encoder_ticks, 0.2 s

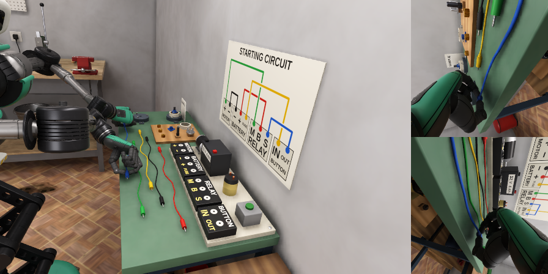R joints 97 -6 -108 91 48 -115 73, 447 26 14, 7 -74 -67, 100 9 0, 0, tips 18 37 106, 19 59 108, 6 44 67, -10 40 60, -21 40 54. L joints 128 86 -145 133 -164 87 -129, 411 446 14, -8 74 -67, -99 -11 0, 0, tips 17 -35 105, 18 -58 107, 6 -44 64, -10 -41 57, -22 -41 52. Torso joints 215. Base. Camera 507 -684 482, 23 88 -41, 97 -21 9
3150,1978,815,3081,2593,740,2878,0,18,37,106,19,59,108,6,44,67,-10,40,60,-21,40,54,3508,3030,397,3560,186,3040,576,0,17,-35,105,18,-58,107,6,-44,64,-10,-41,57,-22,-41,52,215,0,0,2048

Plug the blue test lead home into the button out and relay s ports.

3160,1978,814,3083,2605,741,2878,0,18,39,104,19,55,106,6,44,65,-10,41,58,-21,40,53,3512,3034,401,3561,190,3041,567,0,18,-37,105,18,-55,106,6,-45,63,-10,-41,57,-21,-41,51,215,0,0,2048
